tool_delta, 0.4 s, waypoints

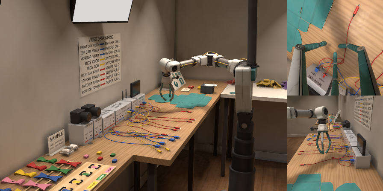R 189 621 2610, 10 95 30, -35 32 -88, 40, tips 0 -40 199, 17 10 199, -17 10 199. Base. Camera 717, 0 22 98, 100 0 0

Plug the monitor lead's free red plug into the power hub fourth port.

R583493519479522594499t500499500i500500500m500500500 B500499500
